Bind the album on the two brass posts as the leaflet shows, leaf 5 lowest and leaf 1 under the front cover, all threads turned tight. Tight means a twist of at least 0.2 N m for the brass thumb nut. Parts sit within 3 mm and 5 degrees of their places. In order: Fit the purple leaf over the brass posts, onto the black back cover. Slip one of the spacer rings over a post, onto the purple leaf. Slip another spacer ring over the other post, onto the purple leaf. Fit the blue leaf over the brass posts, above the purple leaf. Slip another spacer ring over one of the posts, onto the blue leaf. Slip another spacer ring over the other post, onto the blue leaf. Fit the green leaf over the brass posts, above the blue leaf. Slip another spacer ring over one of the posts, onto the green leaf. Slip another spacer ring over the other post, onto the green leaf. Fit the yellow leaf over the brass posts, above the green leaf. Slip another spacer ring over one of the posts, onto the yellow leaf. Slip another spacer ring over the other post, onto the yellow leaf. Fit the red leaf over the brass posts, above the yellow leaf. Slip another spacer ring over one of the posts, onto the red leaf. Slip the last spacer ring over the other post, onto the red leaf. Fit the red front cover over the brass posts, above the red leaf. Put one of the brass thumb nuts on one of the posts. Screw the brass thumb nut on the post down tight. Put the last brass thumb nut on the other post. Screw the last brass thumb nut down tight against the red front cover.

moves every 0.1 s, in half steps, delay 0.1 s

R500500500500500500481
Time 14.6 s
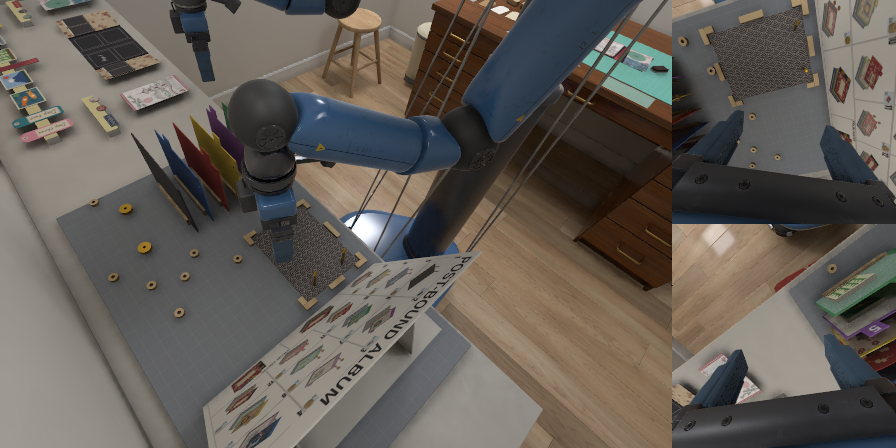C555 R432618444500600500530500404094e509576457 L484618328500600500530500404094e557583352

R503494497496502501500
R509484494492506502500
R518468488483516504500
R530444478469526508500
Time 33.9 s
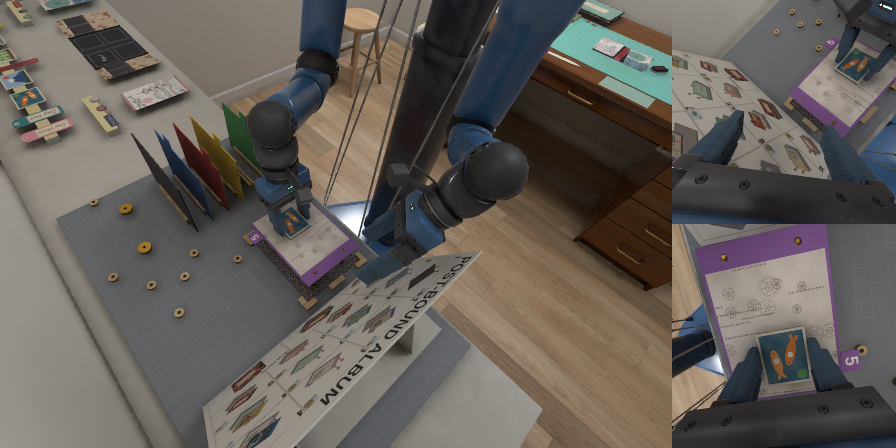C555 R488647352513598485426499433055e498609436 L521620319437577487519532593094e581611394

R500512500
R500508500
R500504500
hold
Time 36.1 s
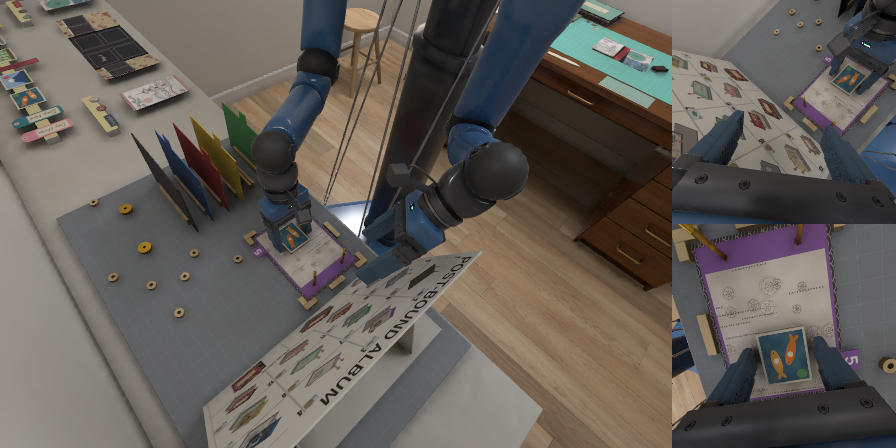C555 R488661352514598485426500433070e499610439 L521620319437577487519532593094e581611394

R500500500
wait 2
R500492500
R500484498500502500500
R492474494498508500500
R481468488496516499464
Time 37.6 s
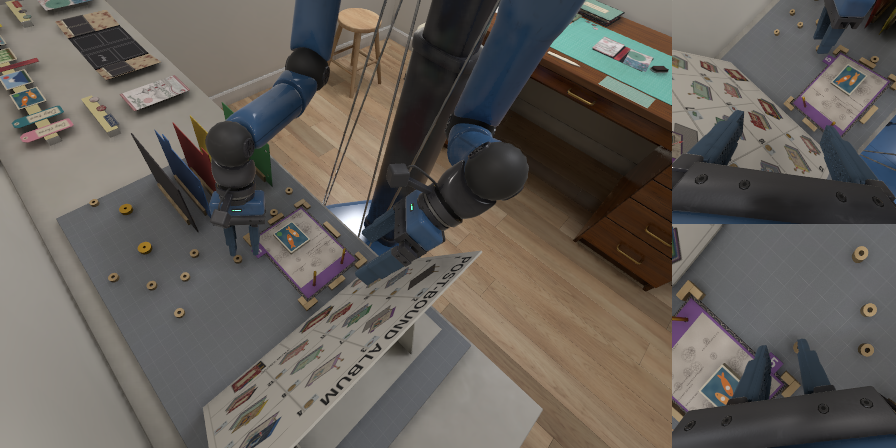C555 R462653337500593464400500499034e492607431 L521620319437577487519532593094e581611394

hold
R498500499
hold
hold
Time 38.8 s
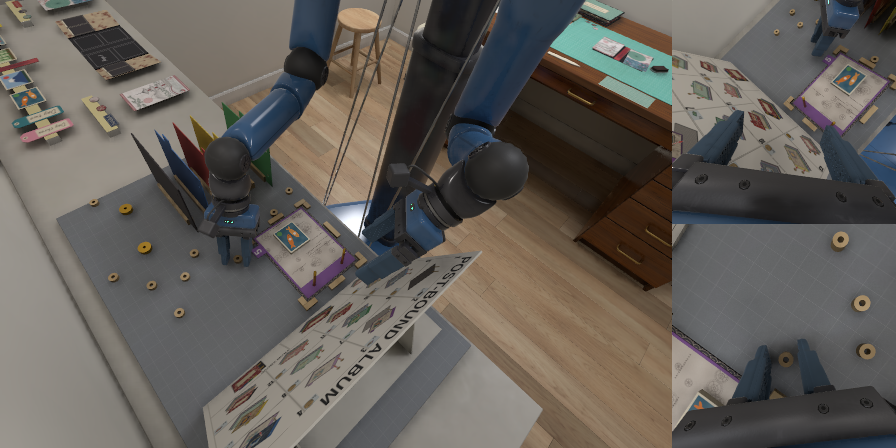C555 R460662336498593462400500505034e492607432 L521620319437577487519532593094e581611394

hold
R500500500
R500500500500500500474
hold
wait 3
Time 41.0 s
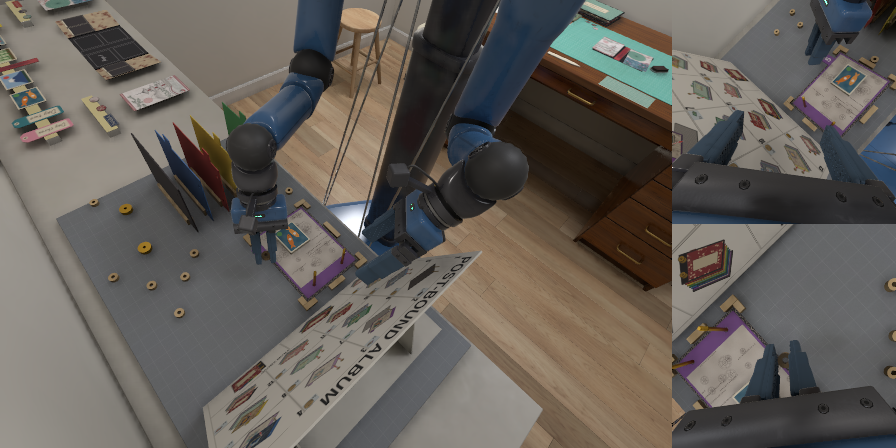C555 R482648331508593464403499476017e496606428 L521620319437577487519532593094e581611394

R592478480500466498500
R578482483500472498500
R555488489500480498500
R529492493500488500500
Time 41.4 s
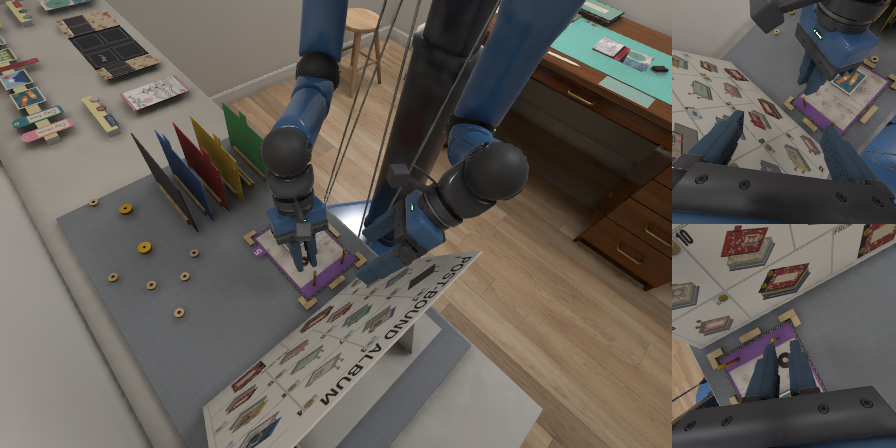C555 R498645327516593466410500457017e499605425 L521620319437577487519532593094e581611394

R512496497
hold
hold
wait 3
R502500500
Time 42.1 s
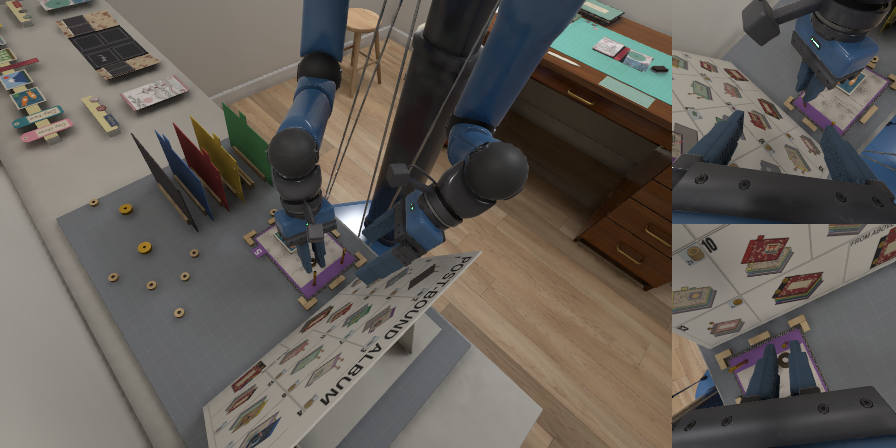C555 R501644326517593467411500454017e500605424 L521620319437577487519532593094e581611394

R503500495
R502500493
R504502491
R506502490
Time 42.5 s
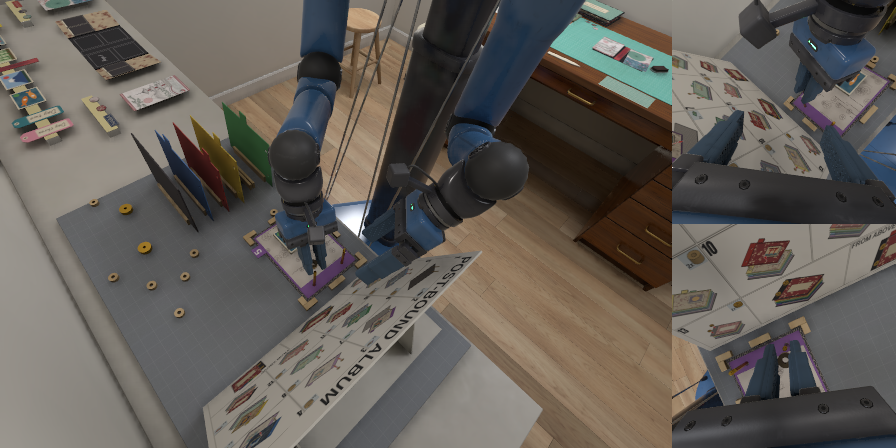C555 R501644325517593467411500454017e500604423 L521620319437577487519532593094e581611394

R504500491
R502502491
R502506493
R503508497
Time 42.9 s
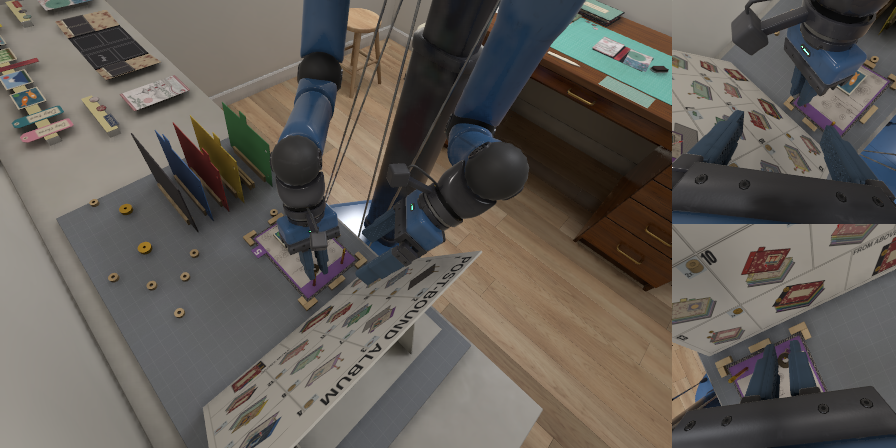C555 R502645323517593467411500454017e500604421 L521620319437577487519532593094e581611394

R502510500
R500512500
R500510500
R500510500
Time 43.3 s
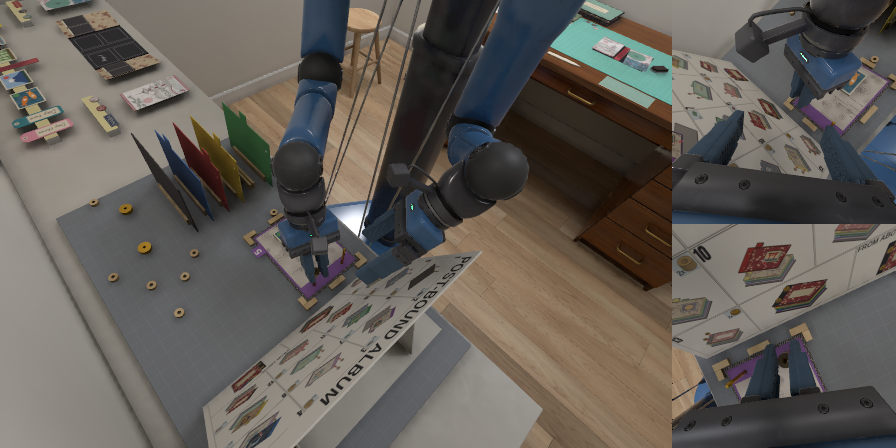C555 R502647323517593467411500454017e500603421 L521620319437577487519532593094e581611394

R500510502
R500510502
R500510500
R500512500
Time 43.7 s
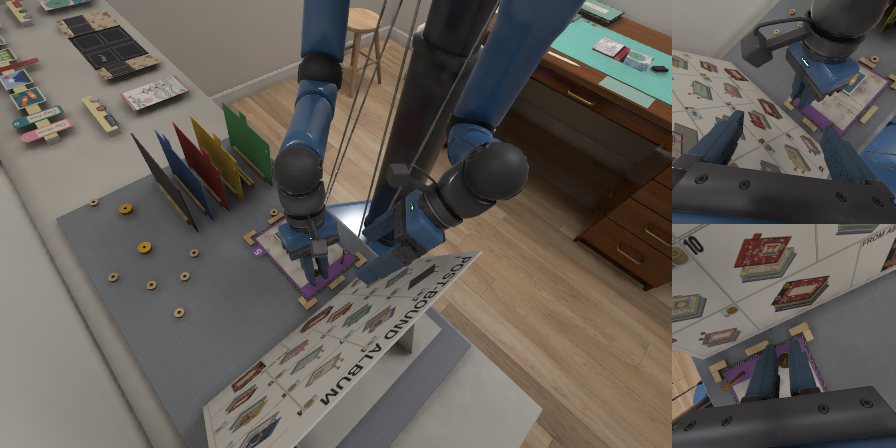C555 R502650323517593467411500454017e500604421 L521620319437577487519532593094e581611394

R500510500
R500510500
R500510500
R500510500
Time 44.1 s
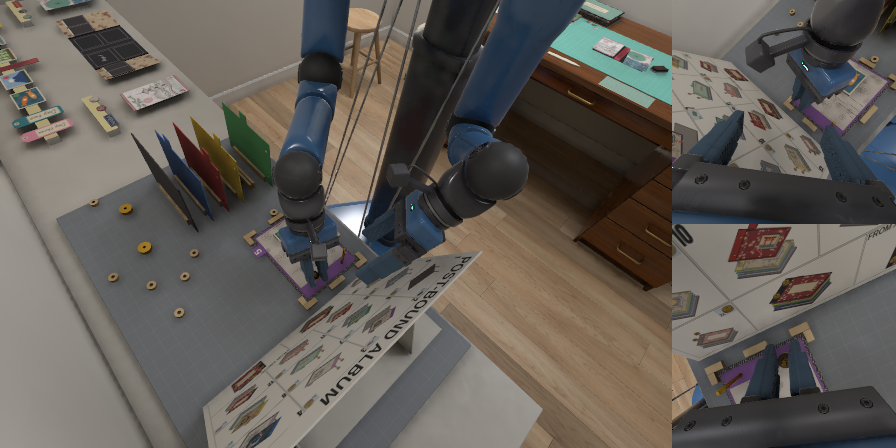C555 R502652323517593467411500454017e500604422 L521620319437577487519532593094e581611394

R500510500
R500510500
R500510500
R500512500
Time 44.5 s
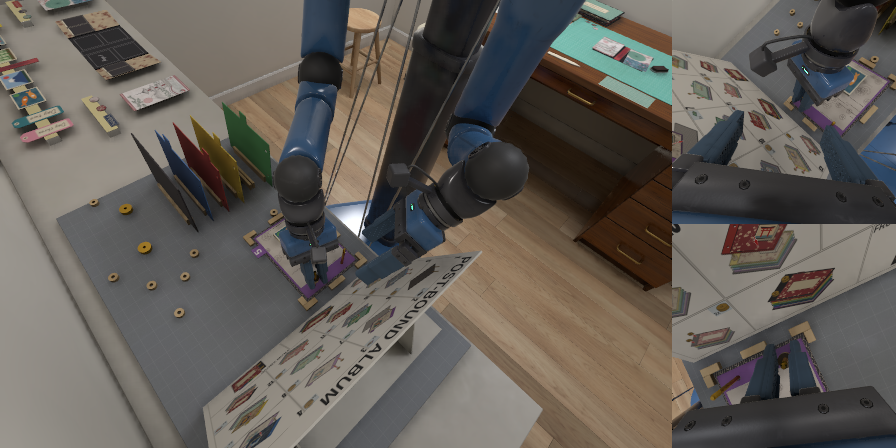C555 R502655323517593467411500454017e500604422 L521620319437577487519532593094e581611394

R500512502
R500510502
R500510500
R500510500
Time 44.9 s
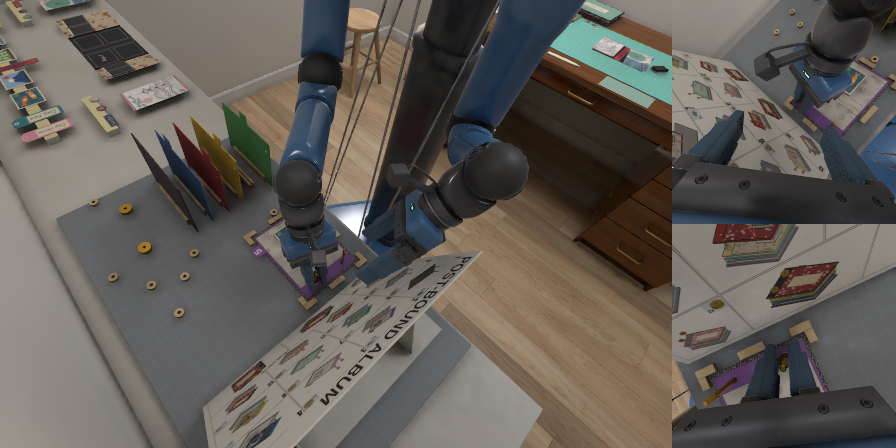C555 R502657323517593467411500454017e500604422 L521620319437577487519532593094e581611394

R500510500
R500510500
R500510500
R498508500
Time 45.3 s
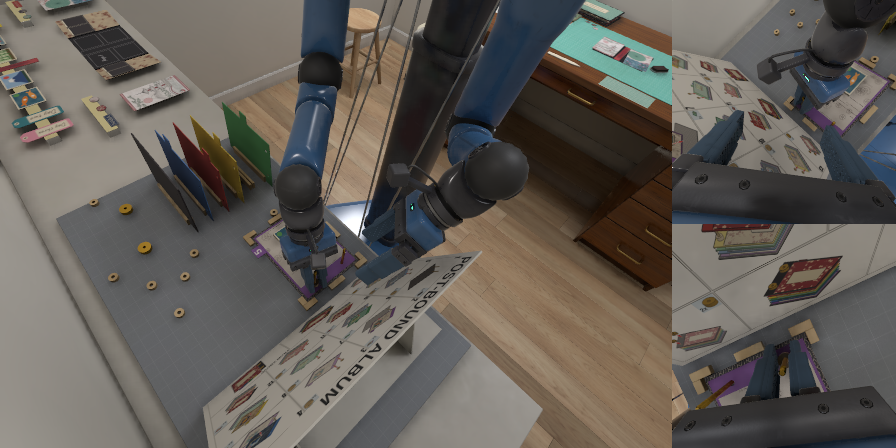C555 R502660323517593467411500454017e500604422 L521620319437577487519532593094e581611394

R498506500
R500504500
R500502500500500500511
hold
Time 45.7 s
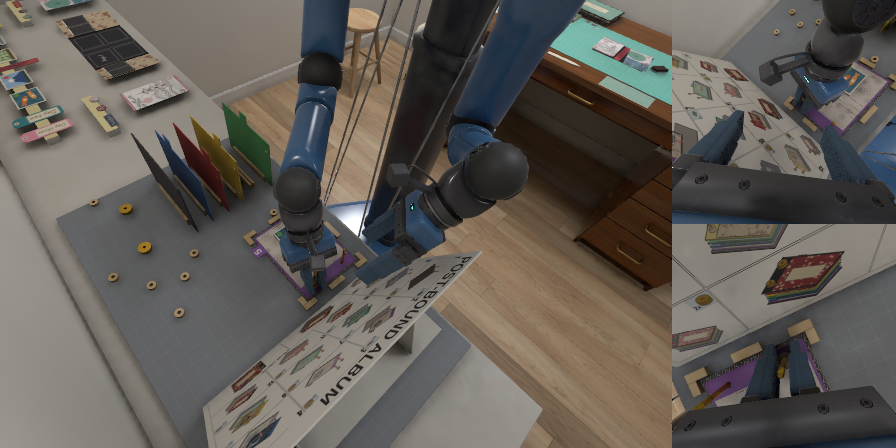C555 R502661323517593467411500454017e500604422 L521620319437577487519532593094e581611394

hold
hold
hold
hold
hold
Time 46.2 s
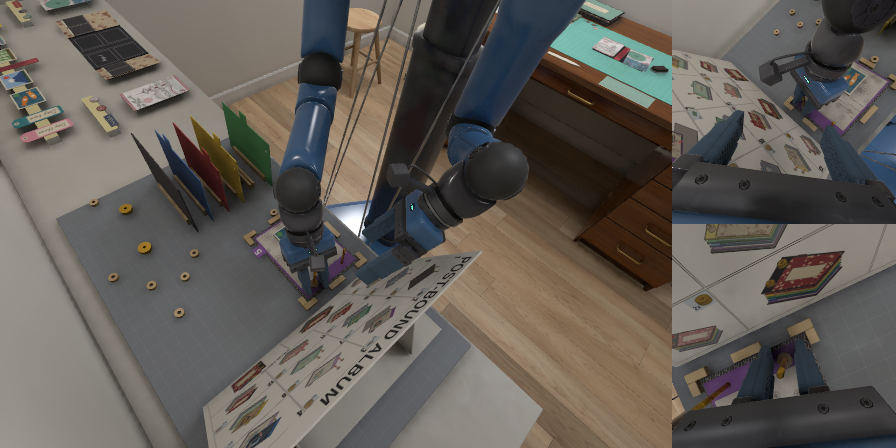C555 R502661323517593467411500454028e500604422 L521620319437577487519532593094e581611394

hold
R500492500
R500480500
R500460502
R500442502
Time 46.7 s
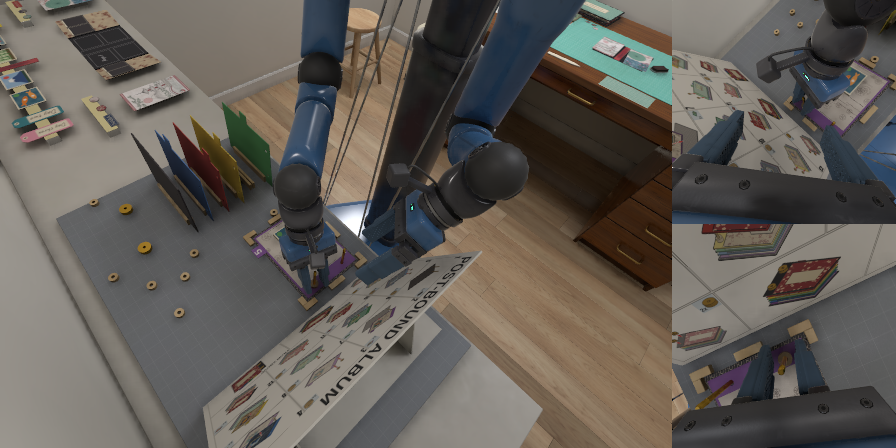C555 R502658323517593467411500454028e500604422 L521620319437577487519532593094e581611394

R497428505498498500500
R490422511495496503540
R475426525490490509540
R460430538484486512540 L498500500500500500460
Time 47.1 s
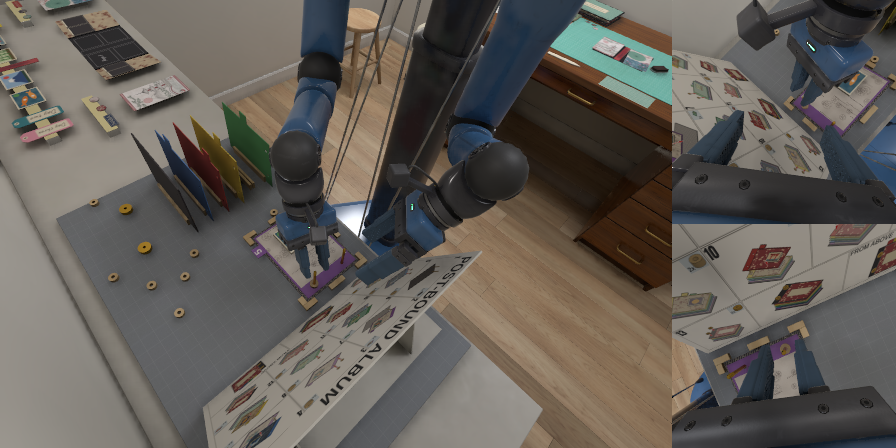C555 R500642325516592464412496452028e500604423 L521620319437577487519532593094e581611394

R449434552481482515540 L491502504500500500460
R442438559478478520536 L479506507502500500460
R441438562476478520500 L455516511504498499460
R441438562474478521500 L431526515508496498460
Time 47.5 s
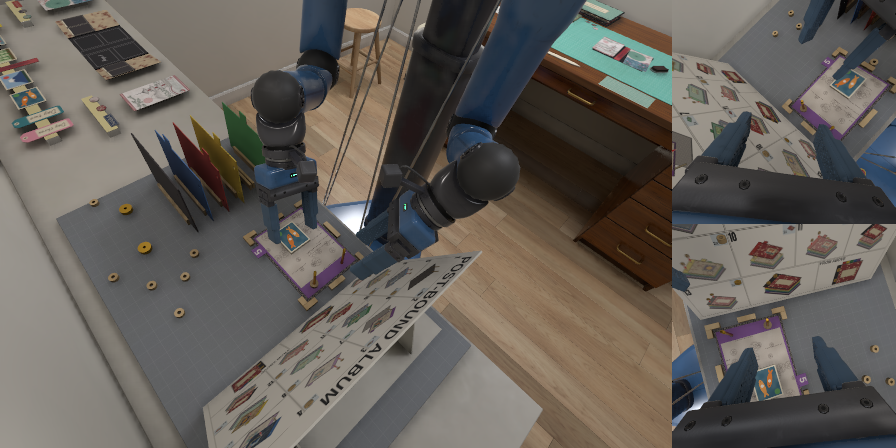C555 R487625338510586450423474441075e499609438 L515622321438577487519530593063e582611393

R440438560474476521500 L414532521509494496471
R440438560476476520500 L407534523509494496500
R440438560476478520500 L403536523509494496500
R441438562476478520500 L403536523511494495500
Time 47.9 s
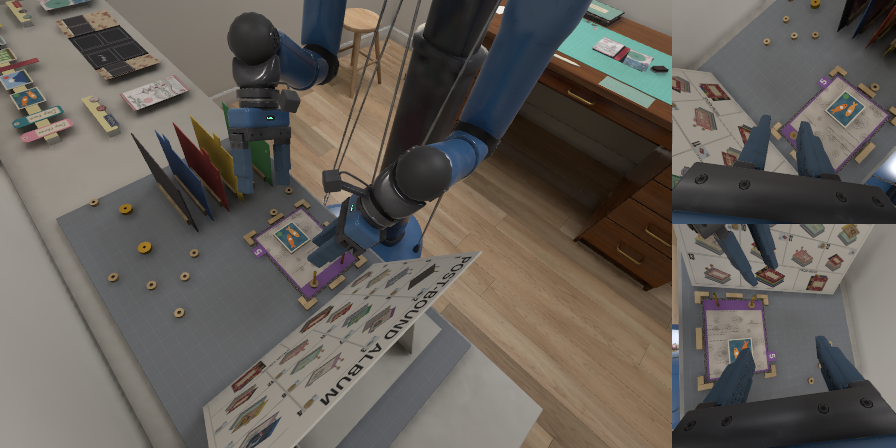C555 R476613350507578437438454436075e499611447 L498628325441580490516524596034e582612388

R441436562474478521500 L403534523512496497500
R441436562474478521500 L403534523510496498500
R443436561476478520500 L401536524509494496500
R443436561476476520500 L400536522509494496500
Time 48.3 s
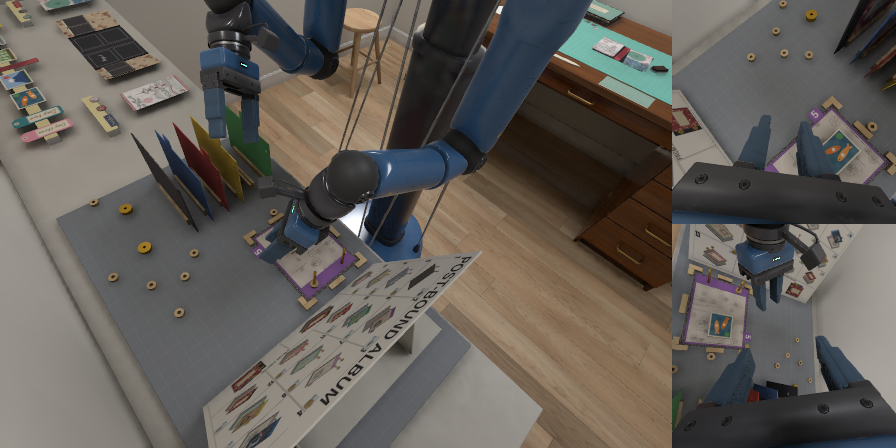C555 R463598365507565425458434438075e499612454 L476637330444582494513516598034e574612378

R443436561474476519500 L402536522510494498500
R442436559476478518500 L403536523512494497500
R448440556478480518500 L403534523511494495500
R456448550479482515500 L404534521509494496500
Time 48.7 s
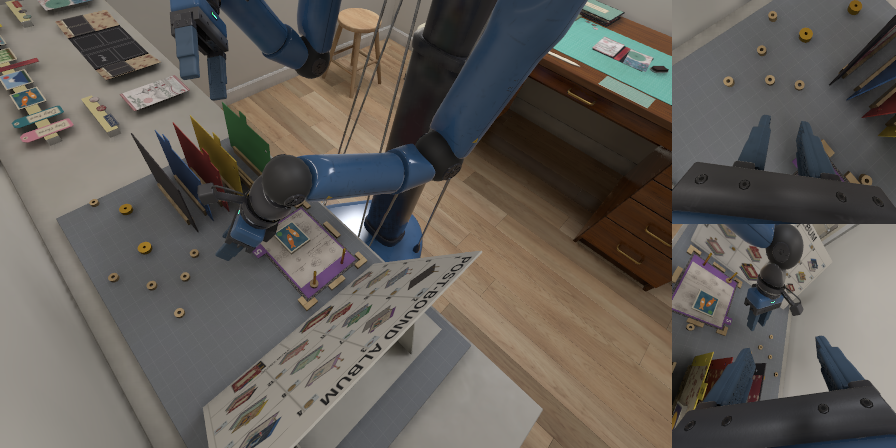C555 R451584378513552415479418447075e493612454 L454645336447585498509507599034e559610371

R469464534486488512500 L412532519510496498500
R482480519493494506500 L424526516508496498500
R493492506 L447516511506496499500
R500496500498498500500 L471508507504498499500
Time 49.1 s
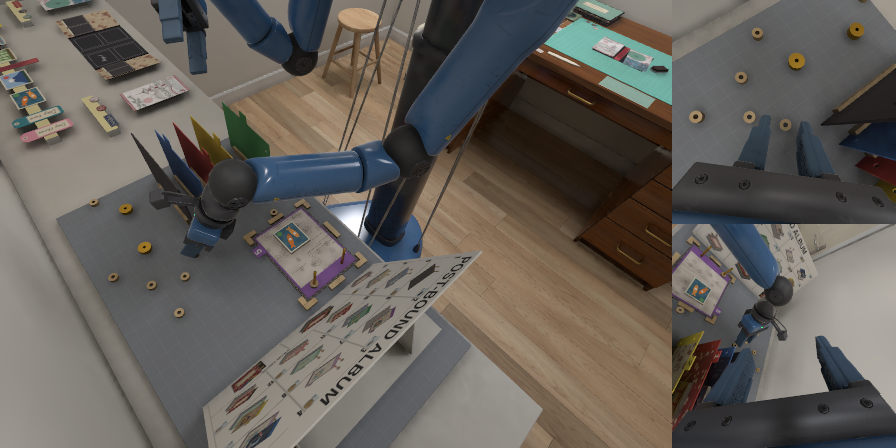C555 R445577385516545412489412453075e486611454 L436652340449586502505501600034e542605367

R502498500 L490504502
hold
hold
hold
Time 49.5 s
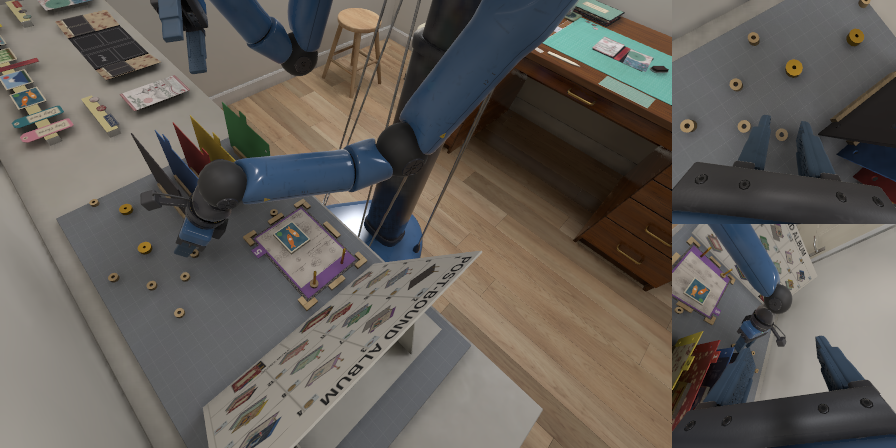C555 R445577385517544412490412454075e486610454 L434652341449586503505500600034e539603366

L500504500
L500512500
L500524502
L500534502
L500534502500500498500
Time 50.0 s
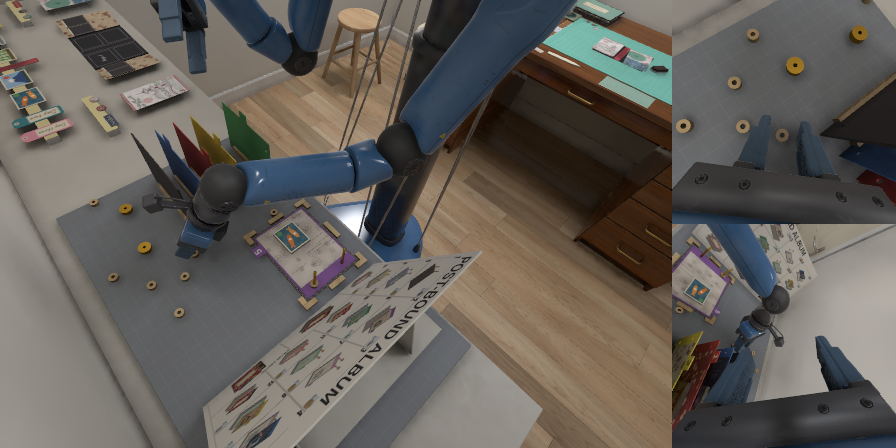C555 R445577385517545412490412454075e486610454 L434655341449586503505500600034e539603367

L500526502
L500516500
L500508500
L500502500
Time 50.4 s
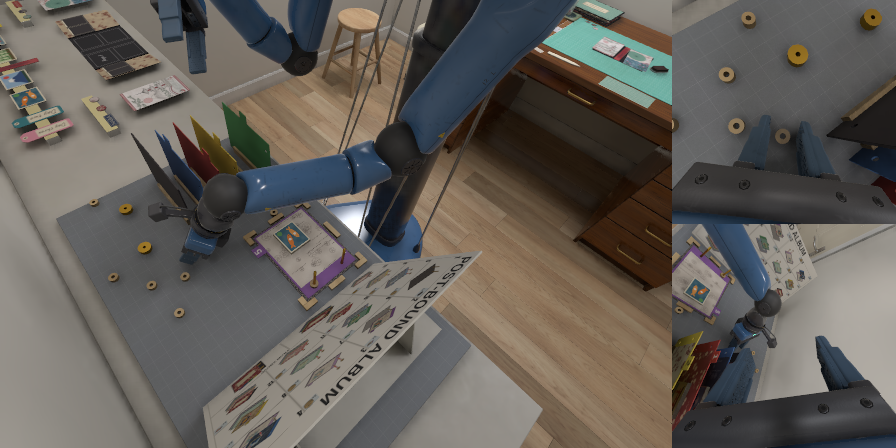C555 R445577385517545412490412454075e486610454 L434661341450587503505500600034e538603366

hold
L500498500500500500474
hold
L500500500
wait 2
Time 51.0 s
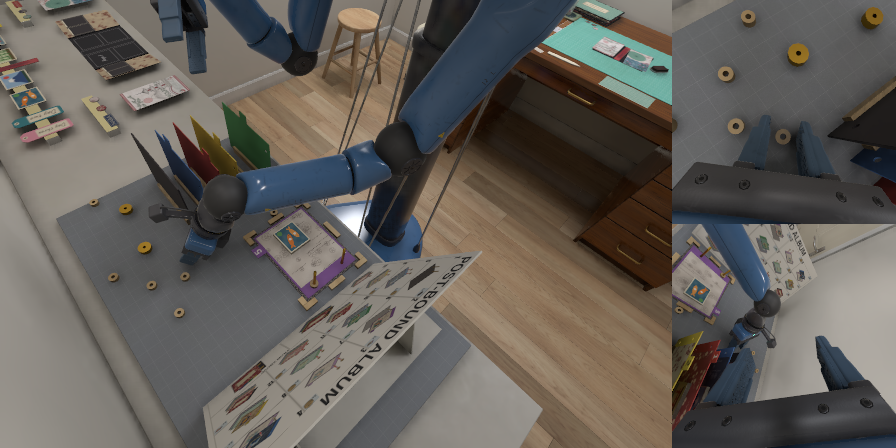C555 R445577385517545412490412454075e486610454 L434662341450587503505500600034e538603366

hold
hold
hold
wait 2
L500492500
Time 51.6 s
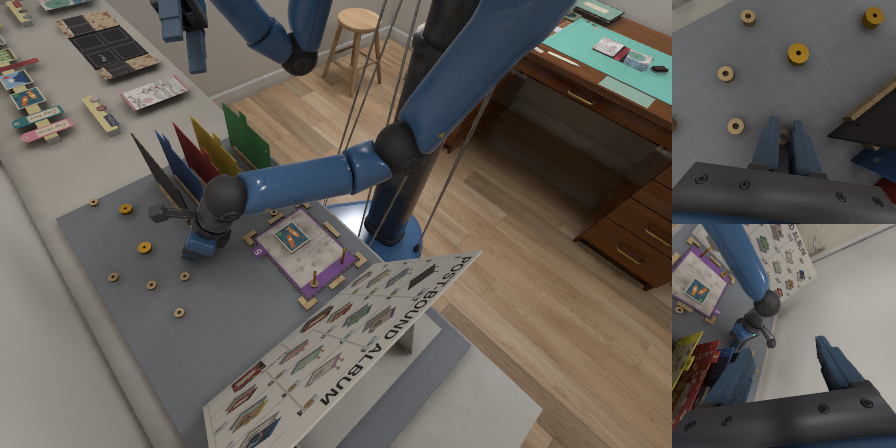C555 R445577385517545412490412454075e486610454 L434662341450587503505500600017e538603366

L502484500
L508472500
L516460500500498502500
L541458500500496502500
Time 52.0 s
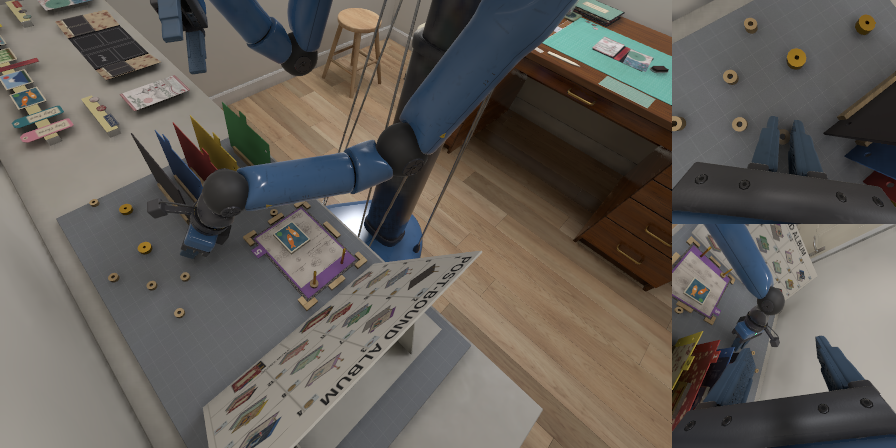C555 R445577385517544412490412454075e486610454 L435657341450587502505500600017e539603367

L567462498500494500500
L590468499500492500500
L605474499502490500500
L611478498501490498500
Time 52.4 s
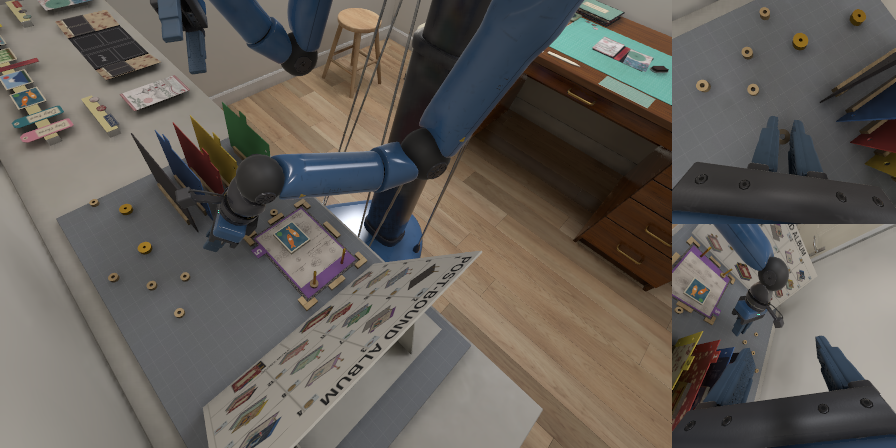C555 R445577385517544412490412454075e486610454 L454648341449586499498500600017e557610372

L611478498500490498500
L611478498500490500500
L611478498500490500500
L611482498500490498500
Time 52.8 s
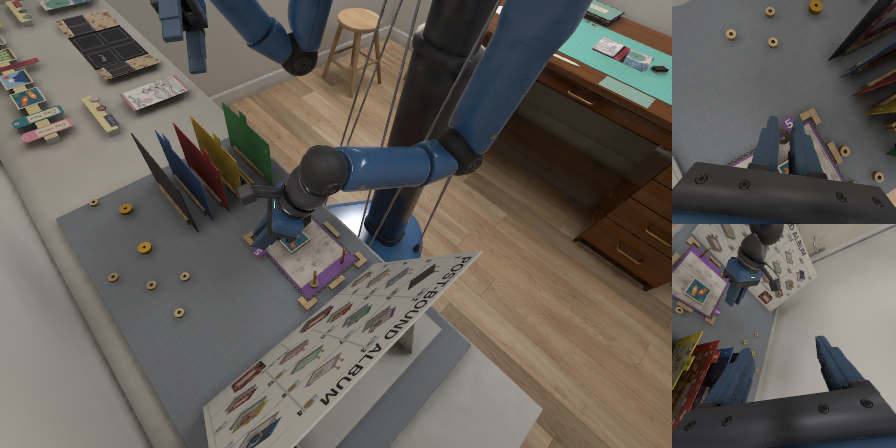C555 R445577385517544412490412454075e486610454 L479643340449586496491500600017e576612380

L611488498500490498500
L611496498500490500500
L610504496500490500500
L602510496500490498500
